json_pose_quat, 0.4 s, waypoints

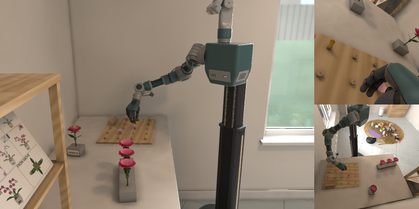R 227 -551 88, 1 0 -100, 92 38 1, 27, tips 15 26 124, 24 68 125, 7 68 125, -10 40 66, -21 39 60. Base. Camera 1376 856 727, -67 -69 -28, -72 69 0
{"arm": {"position": [0.227, -0.551, 0.088], "rotation": [0.003, 0.556, 0.831, 0.004], "gripper": 0.027, "thumb": [0.015, 0.026, 0.124], "index": [0.024, 0.068, 0.125], "middle": [0.007, 0.068, 0.125], "ring": [-0.010, 0.040, 0.066], "little": [-0.021, 0.039, 0.060]}, "base": [0.000, 0.000, 0.000]}

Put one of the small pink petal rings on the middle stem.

{"arm": {"position": [0.220, -0.559, 0.081], "gripper": 0.039, "thumb": [0.015, 0.019, 0.124], "index": [0.024, 0.075, 0.125], "middle": [0.007, 0.075, 0.125], "little": [-0.021, 0.039, 0.059]}}
